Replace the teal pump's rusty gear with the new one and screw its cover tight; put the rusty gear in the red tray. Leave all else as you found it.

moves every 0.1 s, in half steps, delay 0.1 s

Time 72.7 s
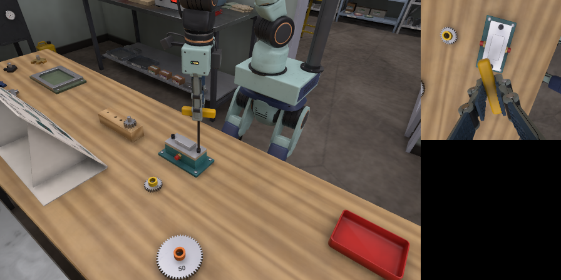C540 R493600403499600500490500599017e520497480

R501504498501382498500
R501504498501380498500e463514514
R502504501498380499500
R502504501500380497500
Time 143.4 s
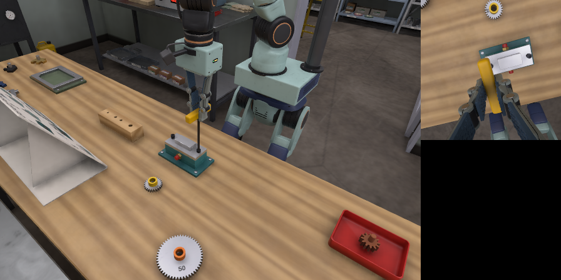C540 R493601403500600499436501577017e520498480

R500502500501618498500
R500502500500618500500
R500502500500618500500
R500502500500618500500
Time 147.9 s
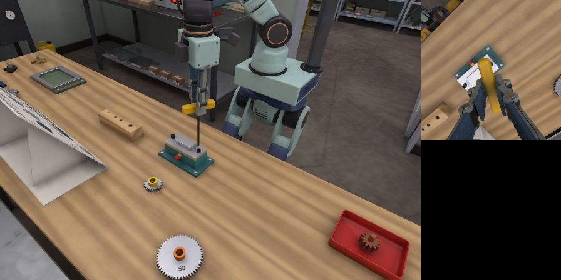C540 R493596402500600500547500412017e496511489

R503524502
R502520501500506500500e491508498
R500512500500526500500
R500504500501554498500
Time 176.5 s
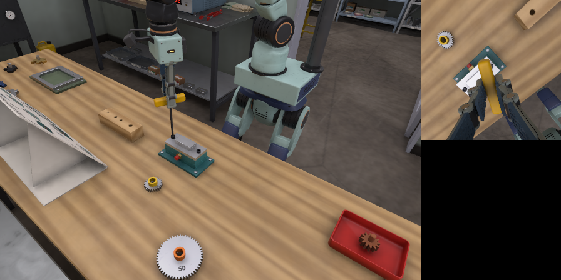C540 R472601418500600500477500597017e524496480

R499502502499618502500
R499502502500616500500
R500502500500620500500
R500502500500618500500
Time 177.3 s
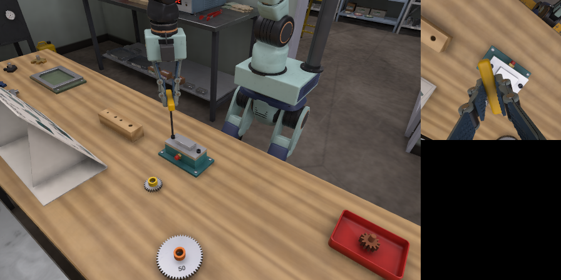C540 R473601418500600499599500512017e528495476

R498502499500594500500e505500497
R500502500499570502500
R500494500
R498486499500498500500
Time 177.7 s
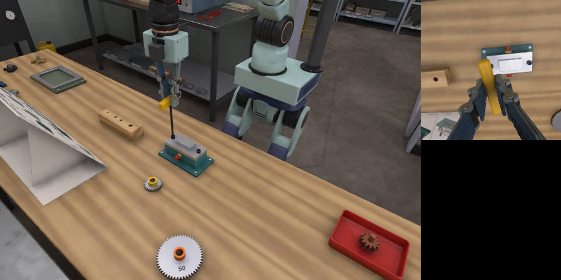C540 R473601418500600499588500452017e531495475

R498480499500460500500
R500484500500426500500
R499488502502404501500
R497492500502390501500
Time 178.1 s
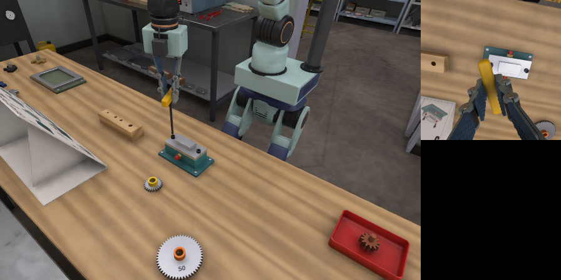C540 R473597418500600500599500488017e530495476

R498492499500382500500
R498494499500384500500
R498496499500384500500
R501498498500382500500
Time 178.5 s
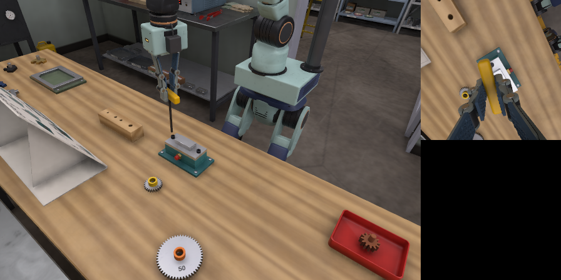C540 R472596418499600500573501569017e529494478

R501500498500382500500
R500500500500384500500
R500500497500384500500
R501500498502380501500e483504512
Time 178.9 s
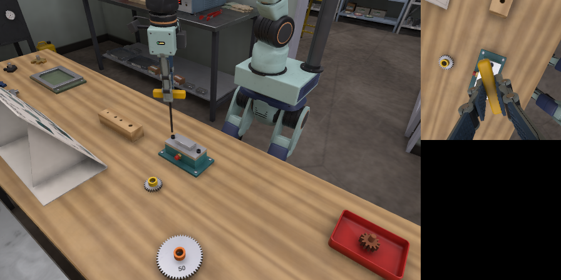C540 R472596418500600499481501598017e526495480

R501500498502382501500
R500500500500384500500
R501500498500384500500
R503500500500382500500
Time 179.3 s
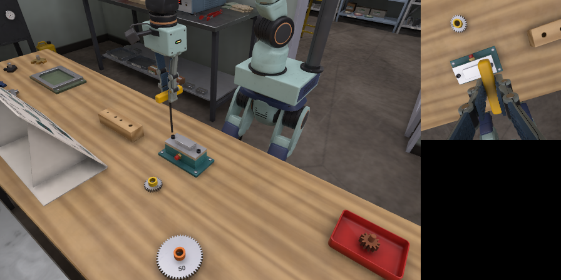C540 R472596418500600500417500556017e524495482

R503500500500382500500
R502500501500382500500
R502500501500382500500
R500500500499384502500
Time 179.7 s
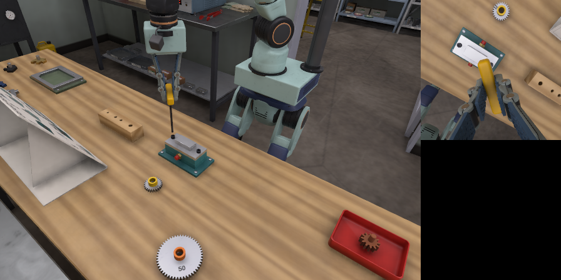C540 R473596418500600500408500460017e520496485

R500500500499384502500e481504518
R502500501502382501500
R500500503502382501500
R502500501500390500500
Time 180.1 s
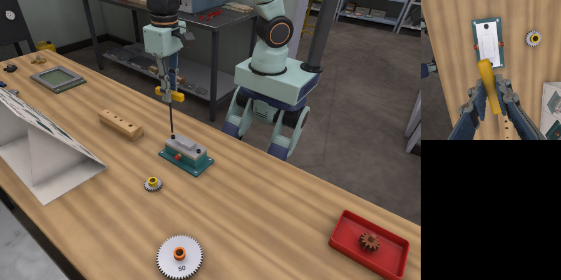C540 R473596418500600500473500404017e516497489

R500498500500420500500
R500500500500456500500
R500500500500480500500
hold
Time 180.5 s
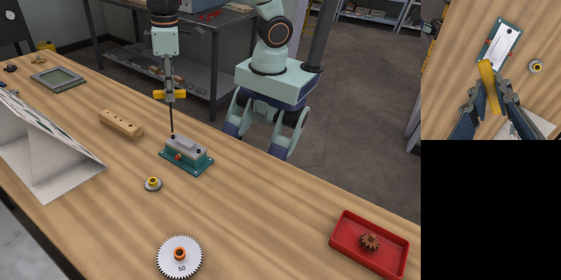C540 R473596418500600500514500401017e514498490

hold
R500512500500498500500
R500522500
R498524499
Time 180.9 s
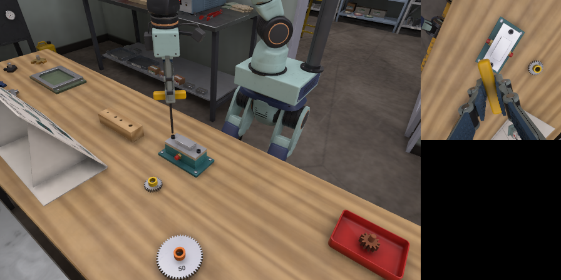C540 R473598418500600500515500401017e513498490

R500520500500504500500
R503512500500528500500
R501504498499556502500
R501504498500584500500
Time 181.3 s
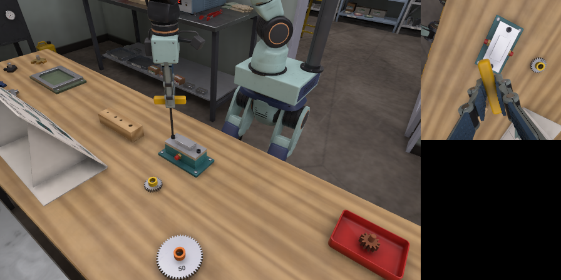C540 R473601418500600500494500400017e514498489

R500504497498608499500
R500504497498618499500
R500504497500620500500e513496487
R500504497500618500500
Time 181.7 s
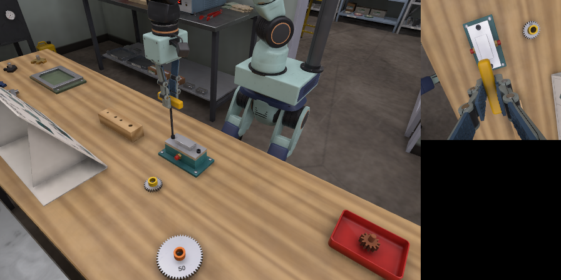C540 R473601418499600500422500438017e518497485

R497504498498620499500
R498502499498618499500
R498502499498620499500
R498504499499618502500
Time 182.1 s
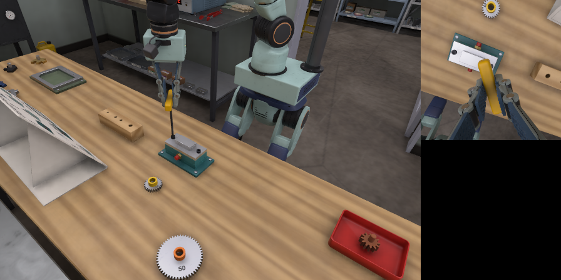C540 R473601418500600500401500512017e520496483

R498502499499618502500
R498502499499620502500
R498502499497618500500
R497502500497618500500
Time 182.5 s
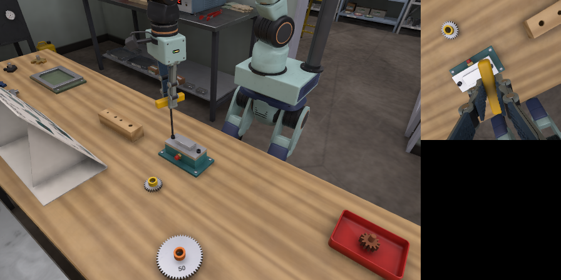C540 R472601418500600500457500590017e524496479

R497502500497616500500
R500502500500618500500
R500502500500616500500
R500502500499616502500e508500496
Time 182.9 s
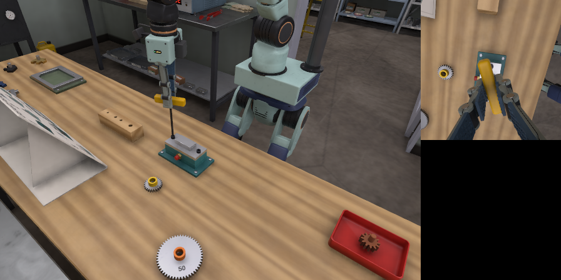C540 R472601418500600500533500594017e526496477

R500502500499620502500
R500502500497620500500
R500502500497618500500
R501502498499616502500
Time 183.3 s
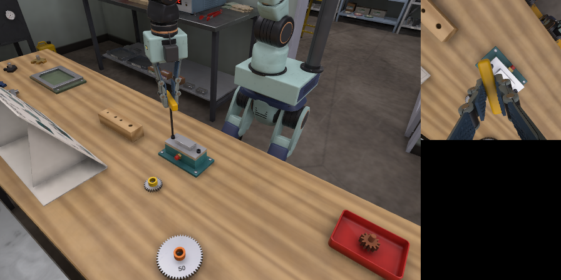C540 R473601418500600500594500533017e528495476

R501502498500614500500
R500502497500594500500
R498500499497572500500
R498494499
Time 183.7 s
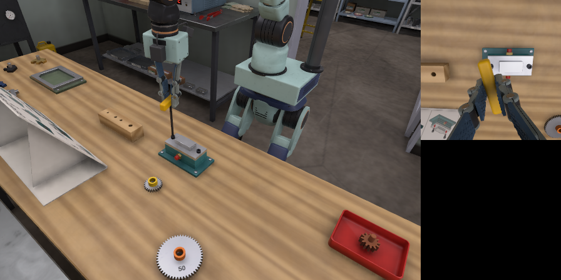C540 R473601418500600500591500458017e531496473

R498486499499496502500
R498480499499458502500
R500482500499428502500
R502488501500404500500
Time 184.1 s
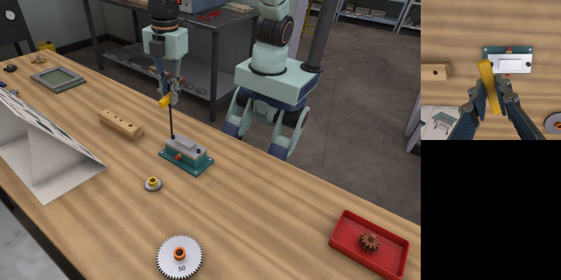C540 R473598418499600499597500477017e532495475

R498492499502390501500
R498494499502386501500
R500494500500384500500
R499496502500382500500
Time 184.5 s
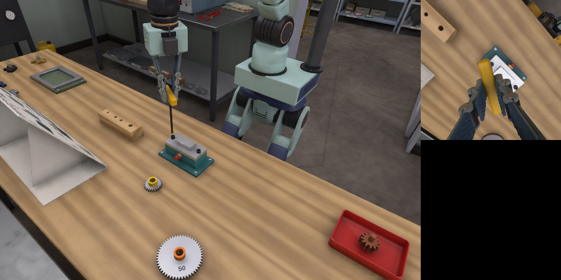C540 R473596418499600500587501550017e531495476

R498498499502384501500
R498500499502382501500
R500500500502380501500e483502512
R500500500500384500500
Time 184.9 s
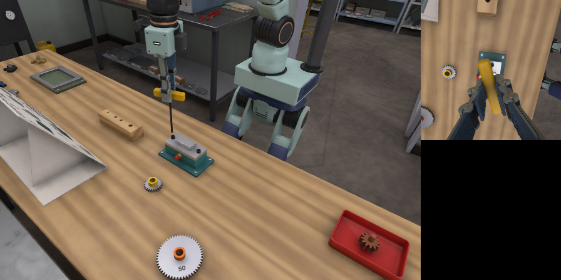C540 R472596418499600500504500600017e528495479

R501500498500384500500
R502500497500382500500
R501500498502384501500
R500500500502384501500
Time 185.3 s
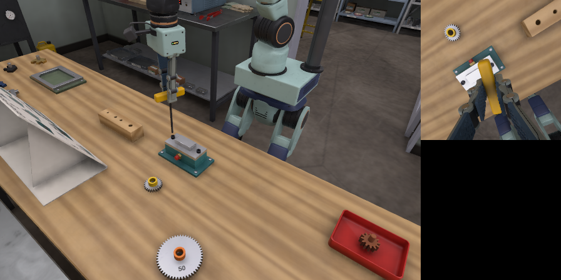C540 R473596418500600499433500574017e526495481

R500500500502384501500
R502500501500382500500
R502500501500384500500
R502500501500382500500
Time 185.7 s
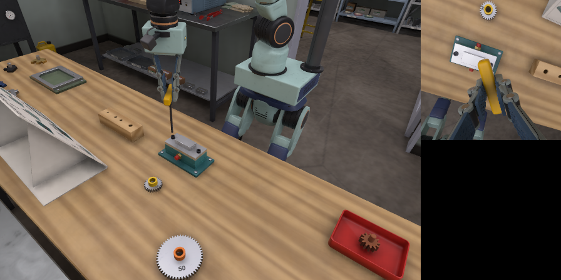C540 R473596418500600500400500494017e523495483

R501500498502382501500e482504516
R500500500502382501500
R499500502500384500500
R502498501500384500500
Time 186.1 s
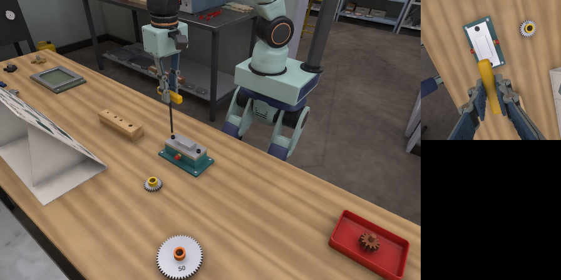C540 R473596418500600500451500413017e519496486

R502500501500388500500
R502500501500418500500
R499500502500456500500
R500498500500480500500
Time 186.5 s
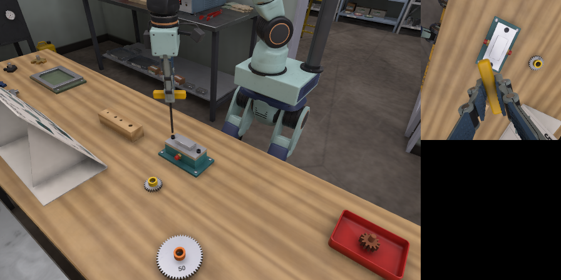C540 R473596418500600500508500400017e517497488

hold
R500500500
hold
R500502500
R500512500500502500500
